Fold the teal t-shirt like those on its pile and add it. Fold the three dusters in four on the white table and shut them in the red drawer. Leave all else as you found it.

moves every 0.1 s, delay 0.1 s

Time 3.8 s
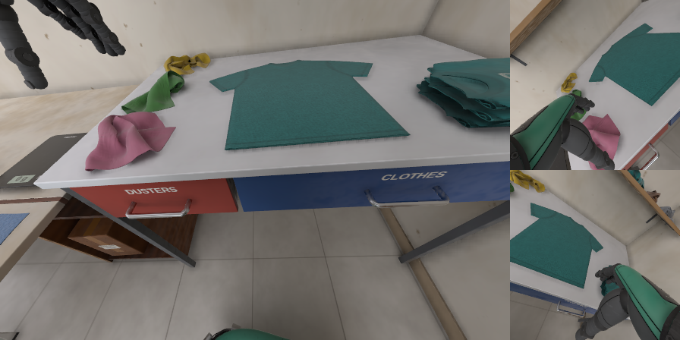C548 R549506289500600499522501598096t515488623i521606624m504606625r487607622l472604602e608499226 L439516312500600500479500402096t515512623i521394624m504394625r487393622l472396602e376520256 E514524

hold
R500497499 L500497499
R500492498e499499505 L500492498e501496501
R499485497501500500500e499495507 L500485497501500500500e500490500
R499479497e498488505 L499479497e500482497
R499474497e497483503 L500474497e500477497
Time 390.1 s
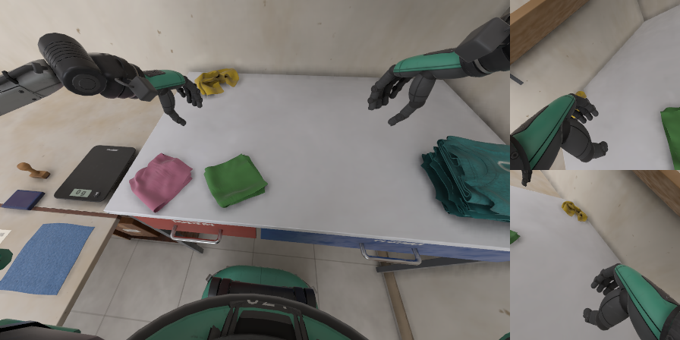C556 R568565326500600500467500594039t515520624i521574625m504574625r487575622l473577609e624525233 L452575345510597520454522414050t515486624i521420626m504421625r488420622l472418610e374540256 E506546

L487505543504490499500
L488505543504491499500
L488505543504491499500
L488505543505490499500
L487504543505490499500
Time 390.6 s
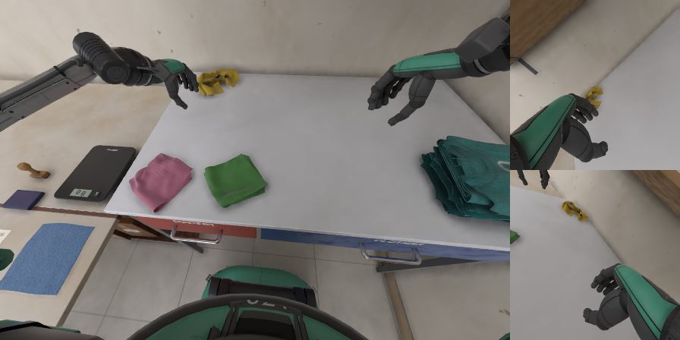C556 R568565326500600500467500594039t515520624i521574625m504574625r487575622l473577609e624525233 L446577367508596527469528409050t515486624i521420626m504421625r488420622l472418610e380547266 E506546

L488504543504490499500
L488504543504490499500e517507521
L488504543504490499500
L488504543505491499500
L490504538504492499500
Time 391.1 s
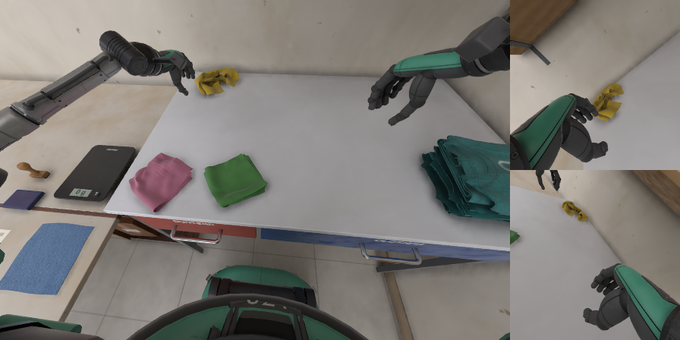C556 R568564326500600500467500594039t515520624i521574625m504574625r487575622l473577609e624525233 L439579388505594534485534407050t515486624i521420626m504421625r488420622l472418610e388551276 E506546

L493502523503495499500
hold
L499498500501499500500
hold
hold
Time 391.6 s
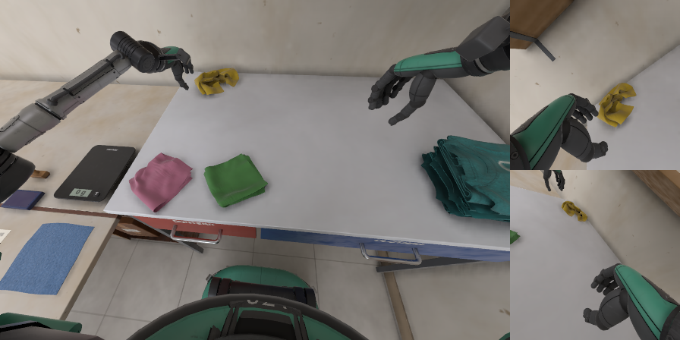C556 R568564326500600500467500594039t515520624i521574625m504574625r487575622l473577609e624525233 L437580396504593537491537408050t515486624i521420626m504421625r488420622l472418610e394553281 E506546

L501500500
hold
L502501504500501500500t500501500i500499500m500499500r500499500l500499499
L505504517500504500500
L508507528500506500500t500502500i500498500m500498500r500498500l500498500
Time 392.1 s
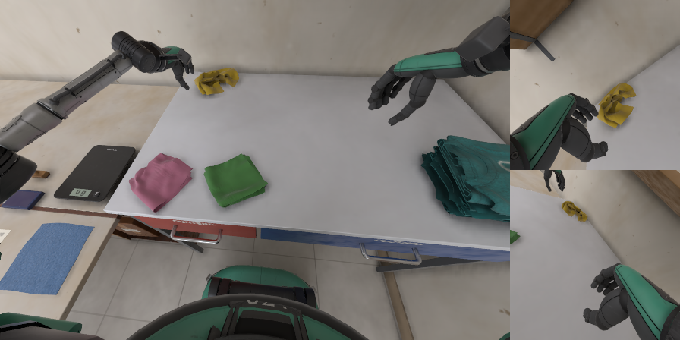C556 R568564326500600500467500594039t515520624i521574625m504574625r487575622l473577609e624525233 L438580398504593537490537408051t515486624i521420626m504420625r488420622l472418609e394553282 E506546

L509510533501507500500m500498500r500498500
L509511531501507500500t501503500i500497500m500497500r500497500l500498500
L508512526501507500500
L506512521501507500500t500503500i500498500m500497500r500497500l500498500
L504514516501508500500
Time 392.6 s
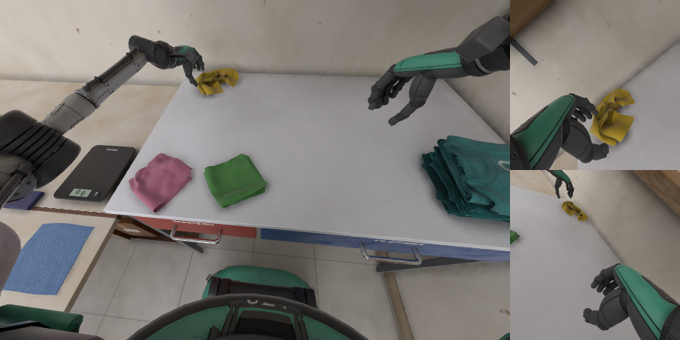C556 R568564326500600500467500594039t515520624i521574625m504574625r487575622l473577609e624525233 L442586412509593536479537410057t515489624i521417626m504417625r487417622l472415609e408553291 E506546

L502514511500507500500t500501500m500499500r500499500
L501515506
L500516503
L500518501
L500518501
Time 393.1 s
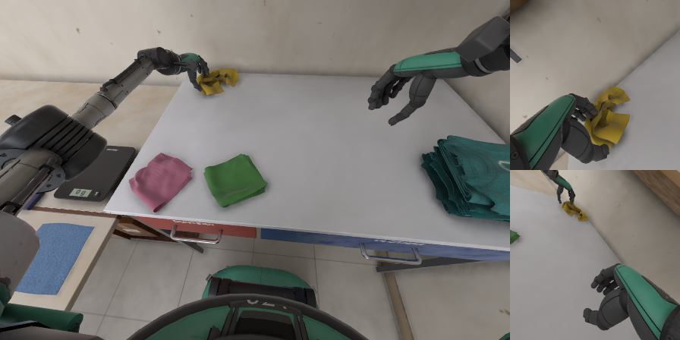C556 R568564326500600500467500594039t515520624i521574625m504574625r487575622l473577609e624525233 L443593416511593535472537411060t515491624i521416626m504416625r487415622l472413609e417554296 E506546

L500519501
L500518501
L500511500
hold
hold
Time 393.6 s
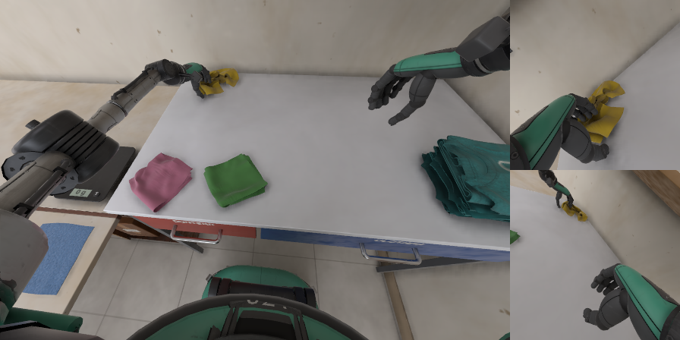C556 R568564326500600500467500594039t515520624i521574625m504574625r487575622l473577609e624525233 L443601417511593535472537411059t515490624i521416626m504416625r487415622l472413609e420557296 E506546

hold
L499502500t500499500r500503500l501503500
L499503500499500501500t500494500i500503500m500502500r500506500l501506500
Lt501484498i499508499m500504499
L500503500499500501500t501481498i499510499m500506499r500504500l500503500
L500502500499500500500t502475495i499514498m500509499r500505500l500504500
L500501499498500500500i500512498m500509499r500507500l500506500
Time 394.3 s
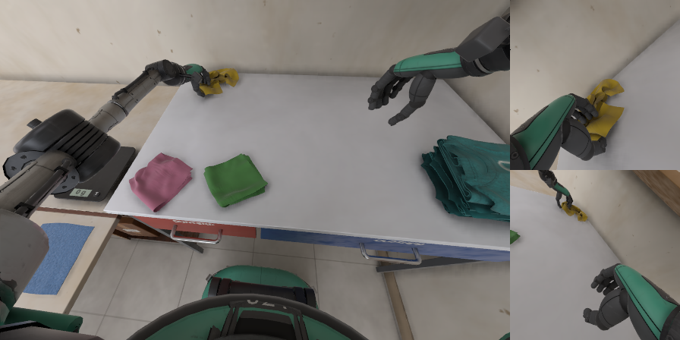C556 R568565326500600500467500594039t515520624i521574625m504574625r487575622l473577609e624525233 L443602416510593534472535411040t516476623i521424625m504419625r487421622l473419609e421557296 E506546

Lt499511502i501499501m500500501r500502500l500501500
L500501499499500501500t498515504i501497502m500502501r500504500l500504500
L500501499498500501500t498509503m500499501r500506500l500506500
L500501499t500494500i500503500m500502500r500506500
L500502499498500500500t501484496i499508498m500503499
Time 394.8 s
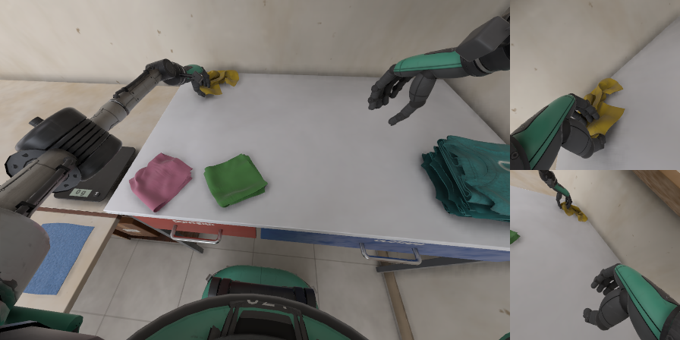C556 R568564326500600500467500594039t515520624i521574625m504574625r487575622l473577609e624525233 L442602416510594531471533410032t515474624i521429626m504426625r488428622l473426609e422556297 E506546

Lt502476492i499513496m500507498r500502500l500502500
L500500500499500500500t502476491i499514496m500508498r500502500l500502500
L499500499m500506499r500503500l500503500
Li500509498m500505499r500503500l500503500
L499501499t501490495i500510497m500504499r500504500l500503500
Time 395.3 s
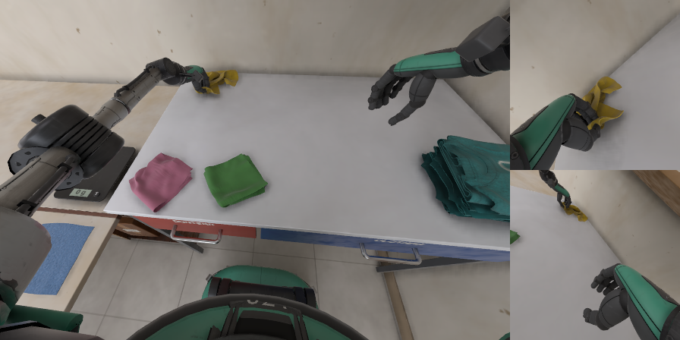C556 R568564326500600500467500594039t515520624i521574625m504574625r487575622l473577609e624525233 L442603416510595529471531409002t517453618i520438623m504433623r488433622l473431609e423555297 E506546

L500501499t501489495i500511497m500505499l500503500
Lt501488495i500512497r500503500l500503500
L499501498t502487494i500512496m501505499
Lt502487494i499513496m501505499r500503500l500502500
Lt502486493i499514495l500502500
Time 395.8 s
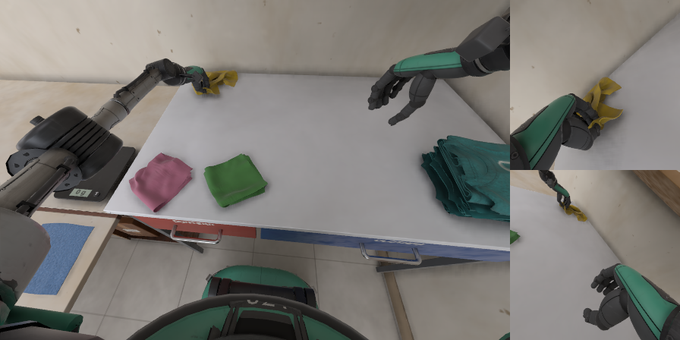C556 R568564326500600500467500594039t515520624i521574625m504574625r487575622l473577609e624525233 L442603415509595529471531409000t517452619i521439624m504435624r488437622l473436609e422556297 E506546

L500501499m500506498
R500500500 Lr500502500
Ll500501500
Lt502485493i499515495m500506498
hold
Ll500501500
Li500516494m500507498r500502499
Lt502484492l500501500
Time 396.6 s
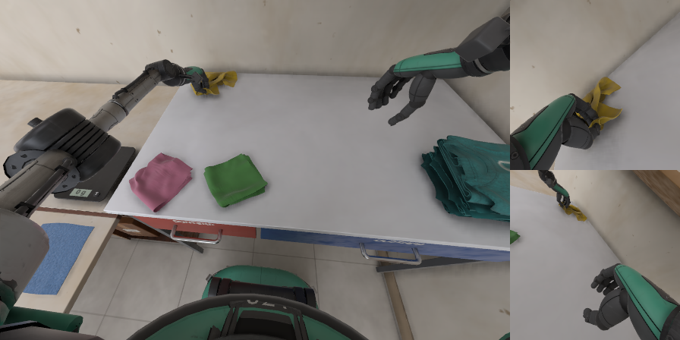C556 R568565326500600500467500594039t515520624i521574625m504574625r487575622l473577609e624525233 L442604415509595529471531409000t517452620i521439625m504437624r487440622l472439609e421556297 E506546

hold
Lr500502500l500501500
Lm501506498
L500499499
R501501499500501502500 L501495498
R503503498499502504500 L501490496i498517494m500506498e489495497
R505504498499503505500 L502486494e484494496
R505503498499503505500 L504484492t501484492r500501500l500501500
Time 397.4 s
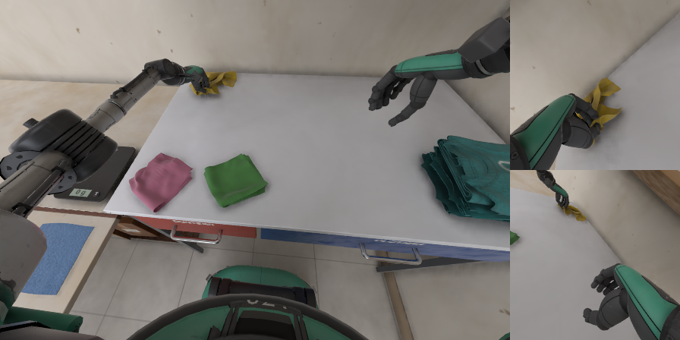C556 R568565325497600500468499595039t515520624i521574625m504574625r487575622l473577609e624526232 L442602414509595529471531409000t517451620i522439625m504439624r487442622l472440609e419556296 E506546

R505503498499502505500 L505485489t502483492m501506498
R504503498499502506500i500499500m500499500l500499500 L507483488t502483491
R504504498499503506500 L509482485499500501500t502482491i499518493r500501500l500501500
R504504498499503505500 L513481483498501501500
R505503498499502505500t500501500 L518479478497501501500
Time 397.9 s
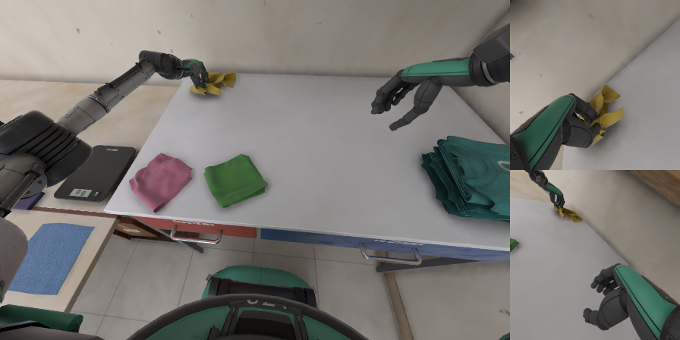C556 R570567324488599498473498596039t515519624i521574625m504574625r487575622l473576609e625528228 L445595409509595529471531409000t517451620i521439626m504439624r487443622l472441609e410554292 E506546

R505503498499502505500r500499500 L523479475496500501500
R505503498499503505500 L528478471496500501500
R504504497499503505500 L532477469497500501500
R504504497498503506500 L534478466497500501500
R504504498498502506500t500501500 L535479466497500501500
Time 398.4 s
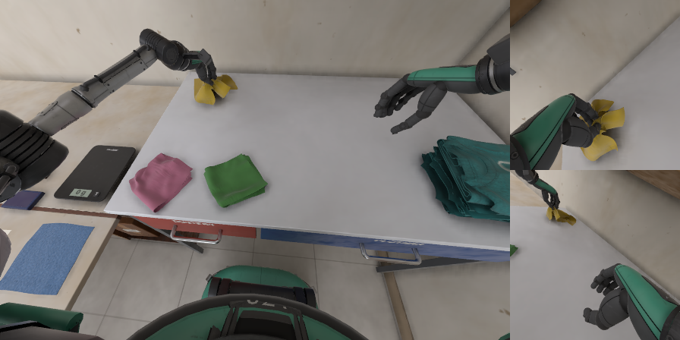C556 R572569324479598497477498597038t515520624i521573625m504573625r487574622l473576609e626530225 L457584396507597524471525408000t517451620i521439626m505439624r487444622l472442609e404551290 E506546

R504503498499502505500 L535480466496501501500
R504503498499502505500 L535481467496501501500
R504503498499503505500 L534482468496500501500e505492505
R505504498499503505500r500499500l500499500 L533483469495500501500e508491507
R505504498499503505500i500499500m500499500 L533484469495500501500e511491509
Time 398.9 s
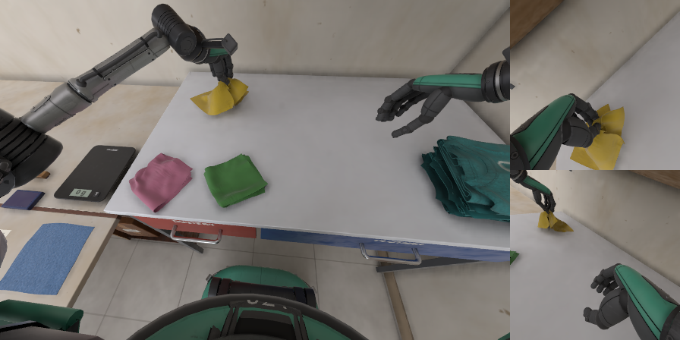C556 R574571322470595496482498598037t515521624i521573625m504573625r487574622l473576609e626532222 L475575379506598519470520407000t517451620i521439626m505439624r487444622l472442609e404549290 E506546

R505504498499503505500 L534485468495501502500
R504504498499502505500 L535485468495501502500
R504503498499502505500i500501500 L536484468494500502500
R504504498499503506500i500499500 L537485468494500501500
R504504498499503506500 L537486467495500502500
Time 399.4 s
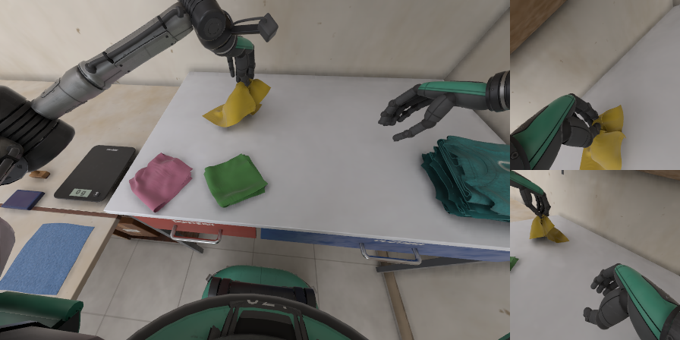C556 R576573322461592496486499599036t515521624i521573625m504572625r487573621l473575609e626533219 L492567363503599511470512405000t517451620i521439626m505439624r487444622l472442609e411545295 E506546

R504504497499502505500i500499500 L537487467495500502500
R504503497499502505500t500501500l500499500 L538487466495500502500e530489511
R505504498499503505500 L539488466495500501500e532488510
R504504498499503505500 L537489468495500501500
L525494479
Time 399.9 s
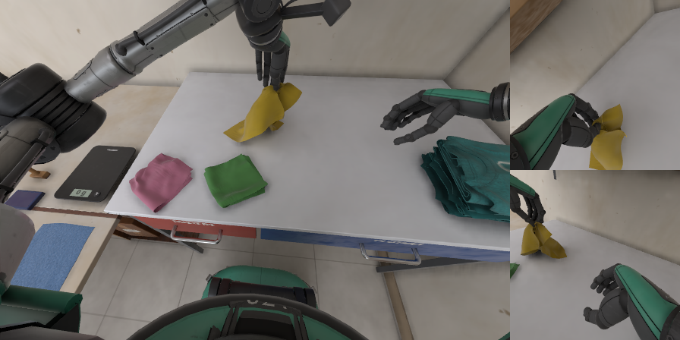C556 R577575321453588496491499600035t515521624i521572625m504572625r487573621l473575609e626535216 L511561346501600503470503405000t517451620i521439626m505439624r487444622l472442609e425541301 E506546

hold
R500499500
hold
hold
hold
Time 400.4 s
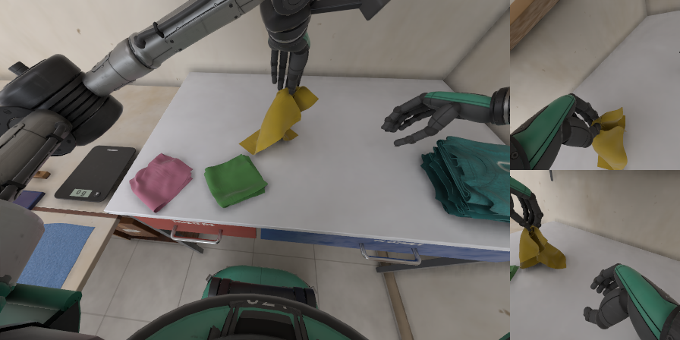C556 R578575320451587496492500600035t515522624i521572625m504572625r487573621l473574609e626535216 L517559341500600500470500405000t517451620i521439626m505439624r487444622l472442609e431540302 E506546

hold
L500499499
R499495500 L500494499e503501499
R499486499e500487499 L500486499e507501496
R500477499e499476499 L500477499501500500500e509496493
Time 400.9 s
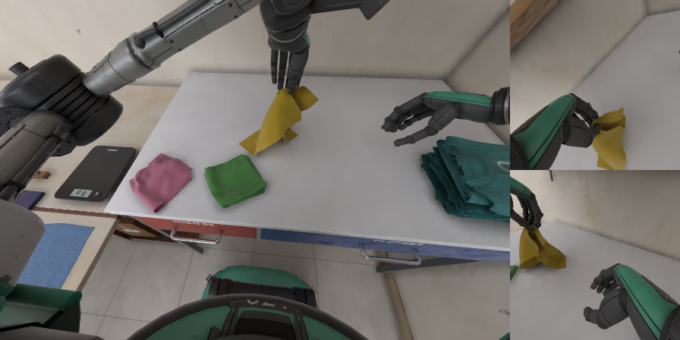C556 R578575320451587496492500600035t515522624i521572625m504572625r487573621l473574609e626535216 L517559341500600500470500405000t517451620i521439626m505439624r487444622l472442609e431540302 E506546

R500471498e499471499 L500471498e510490491
R500469499e499471499 L499468498e511487491
R500473500e499474499 L500474499e509486492
R500478501500500500500e499476500 L500479501e507486492
R500481500e499478500 L500481501e506486492
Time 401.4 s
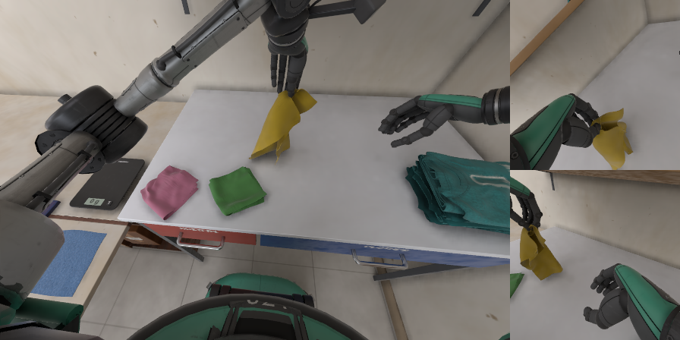C553 R579574326451587497492499600035t515522624i521572625m504572625r487573621l473574609e626535221 L518558346500600501470501405000t517451620i521439626m505439624r487444622l472442609e437548304 E506546

R500480500e499479500 L500480501e507487492
R500481500e499481500 L500481500e507488492
R500483500e499483501 L500483500e508490492
R500488500e499486501 L500488501e507493491
R500495500499500500500 L500495501499500500500e507500492
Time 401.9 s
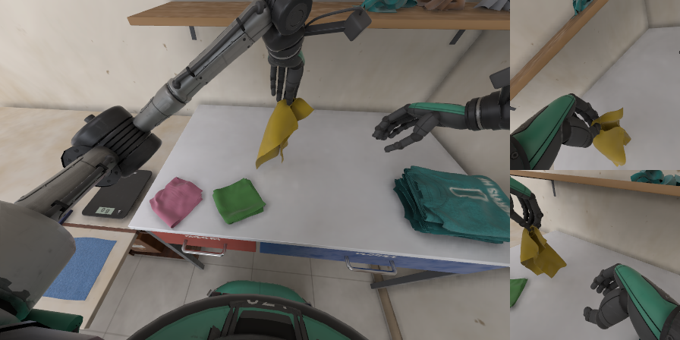C551 R579577330450587497492499600035t515522624i521572625m504572625r487573621l473574609e626537225 L518560351500600501470501405000t517451620i521439626m505439624r487444622l472442609e440554305 E506546

Le505503496
L500502500
R500500501
hold
hold
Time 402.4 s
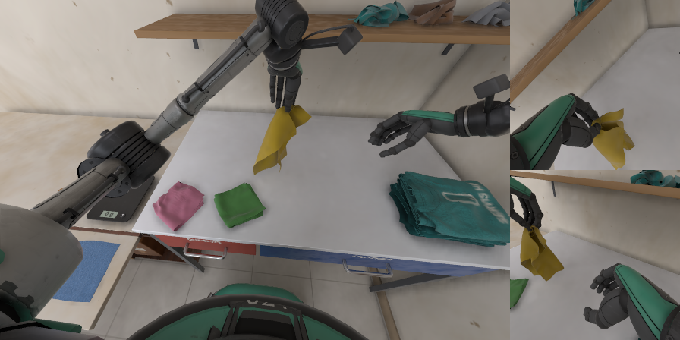C550 R579580331450587496492500600035t515522624i521572625m504572625r487573621l473574609e626539227 L518564353500600500470500405000t517451620i521439626m505439624r487444622l472442609e442558304 E506546

hold
hold
hold
hold
hold
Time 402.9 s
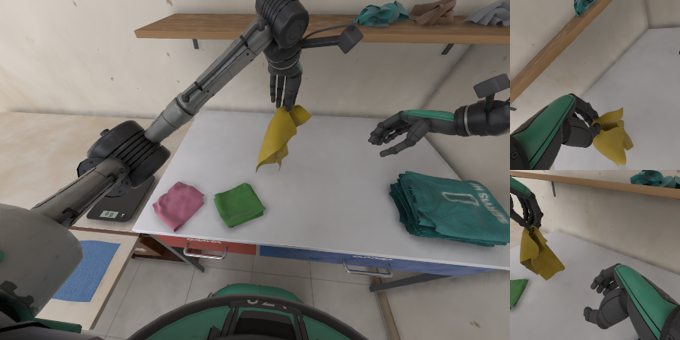C550 R579580332450587496492500600035t515522624i521572625m504572625r487573621l473574609e626539227 L518563352500600500470500405000t517451620i521439626m505439624r487444622l472442609e442558304 E506546

hold
hold
hold
hold
hold
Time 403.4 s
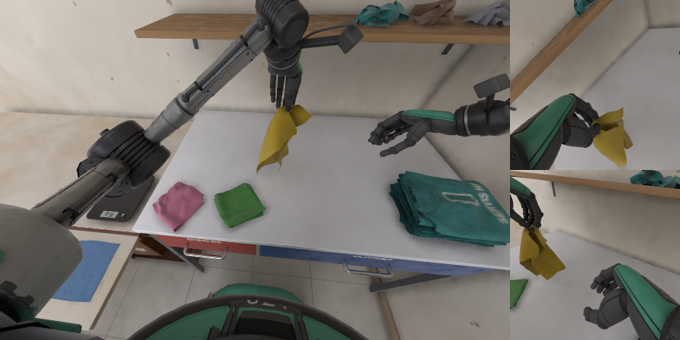C550 R579580332450587496492500600035t515522624i521572625m504572625r487573621l473574609e626539227 L518563352500600500470500405000t517451620i521439626m505439624r487444622l472442609e442558304 E506546

hold
hold
hold
hold
hold
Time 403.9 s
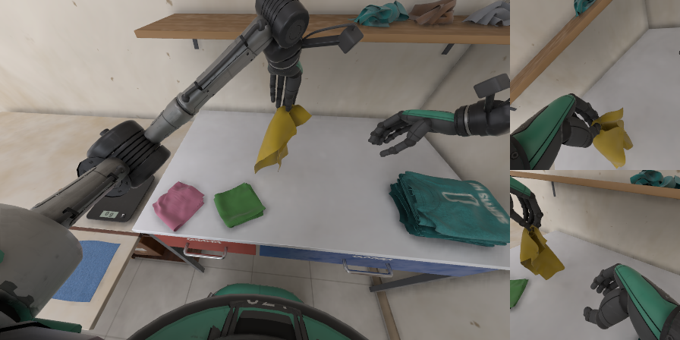C550 R579580332450587496492500600035t515522624i521572625m504572625r487573621l473574609e626539227 L518563352500600500470500405000t517451620i521439626m505439624r487444622l472442609e442558304 E506546

hold
hold
hold
hold
hold
